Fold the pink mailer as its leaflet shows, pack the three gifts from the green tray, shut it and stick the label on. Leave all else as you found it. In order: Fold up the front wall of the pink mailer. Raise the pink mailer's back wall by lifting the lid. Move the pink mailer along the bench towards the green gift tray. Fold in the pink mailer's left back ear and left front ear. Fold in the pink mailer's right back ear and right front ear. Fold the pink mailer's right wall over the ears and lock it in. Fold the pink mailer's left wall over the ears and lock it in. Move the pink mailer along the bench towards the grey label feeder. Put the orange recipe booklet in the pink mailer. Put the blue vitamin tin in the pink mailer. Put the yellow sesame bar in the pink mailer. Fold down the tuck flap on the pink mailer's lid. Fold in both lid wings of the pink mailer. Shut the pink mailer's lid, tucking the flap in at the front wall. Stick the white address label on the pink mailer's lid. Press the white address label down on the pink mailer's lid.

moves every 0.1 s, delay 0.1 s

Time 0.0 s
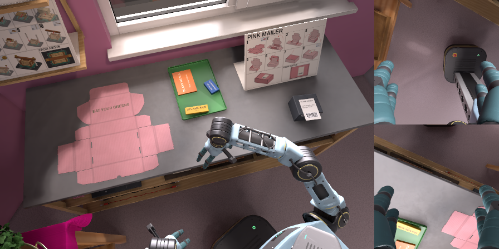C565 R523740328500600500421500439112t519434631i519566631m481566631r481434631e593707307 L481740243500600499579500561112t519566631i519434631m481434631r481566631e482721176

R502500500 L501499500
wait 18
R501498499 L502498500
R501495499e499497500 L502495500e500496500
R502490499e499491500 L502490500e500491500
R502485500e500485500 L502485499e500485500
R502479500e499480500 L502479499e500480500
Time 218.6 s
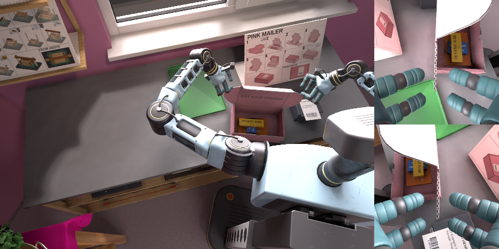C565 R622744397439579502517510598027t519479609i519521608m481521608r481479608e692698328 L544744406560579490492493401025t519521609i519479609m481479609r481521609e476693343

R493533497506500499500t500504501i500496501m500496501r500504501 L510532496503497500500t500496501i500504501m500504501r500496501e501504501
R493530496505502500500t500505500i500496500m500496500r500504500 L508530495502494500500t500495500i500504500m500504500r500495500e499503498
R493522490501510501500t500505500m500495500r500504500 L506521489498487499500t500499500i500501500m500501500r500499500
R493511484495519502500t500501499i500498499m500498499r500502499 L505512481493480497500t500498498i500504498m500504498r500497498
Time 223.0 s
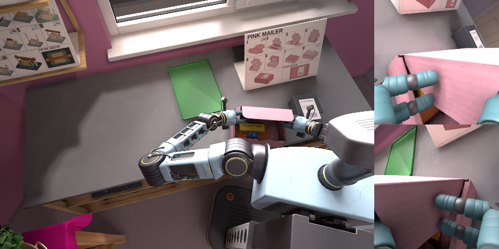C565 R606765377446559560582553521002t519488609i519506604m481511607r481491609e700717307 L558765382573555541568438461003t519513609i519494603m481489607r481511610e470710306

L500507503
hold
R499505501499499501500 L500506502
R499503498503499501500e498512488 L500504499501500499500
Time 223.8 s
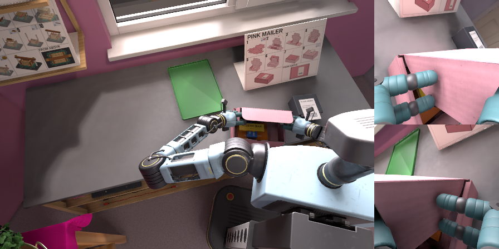C565 R605766376445554564582552526003t519489609i519508606m481510607r481491609e694733291 L557765381573551546568442456003t519512609i519493604m481491606r481511610e470712300

R505509495511502499500m500495499r500509490e463534444 L501507495510501499500
Re478516469 L501505497506500500500i500503499r500493493
hold
R503502500
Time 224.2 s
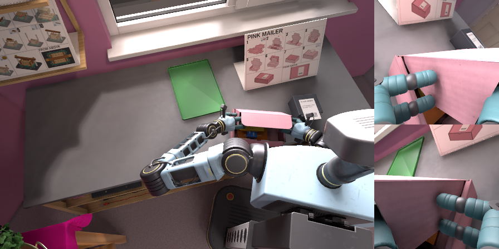C565 R605768375447548570583547530003t519489609i519508607m481510607r481491609e685741278 L557767379574545550567446450003t519512609i519493604m481491606r481511610e472713297

hold
Rm500496500r500508491
Rt500503498m500498500r500504496
R502501500t500499500i500501500m500501500r500499500e498501497
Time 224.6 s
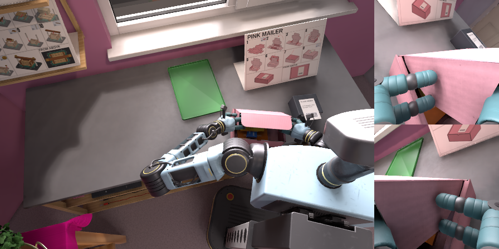C565 R606768375448548571583547530003t519488610i519507607m481510607r481491609e684742277 L557767379573545551568447449003t519512609i519493604m481491606r481511610e472713297

R502501499t500497500i500503500m500503500r500497500e497502495
R502500499t500496499i500505500m500505500r500495500e495503494 Lm500503500
R501500498500500500500t500488499i500515501m500514502r500485500e495503494
Rt500485501i500516503m500518505r500485502e494503494
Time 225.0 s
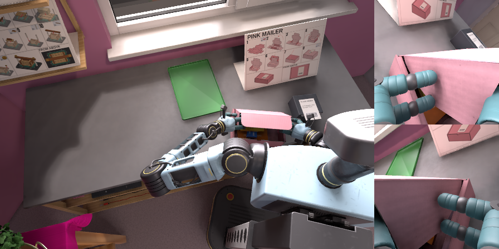C565 R606768374447547571583547530010t519484610i519510607m481513606r481487609e683742276 L557767379573545551568446450003t519512609i519493604m481491606r481511610e472713297

R500499499t500490501i500514503m500516505e493503494
R501499498t500497501m500507503e493503494
Rm500501500e495502494
R501499498
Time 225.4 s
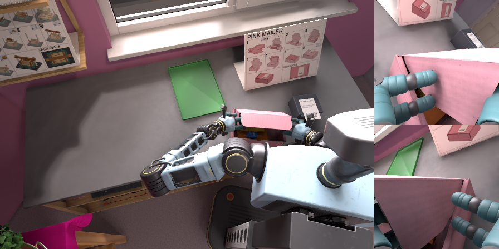C565 R606768374448547571583547530035t519474611i519525610m481527611r481474611e681743274 L557767379573545551568446450003t519512609i519493604m481491606r481511610e472713297

R500498493499497498500 Li500503499m500502501
R500498487497492495500
R500498481496488492500
R500498478495486491500
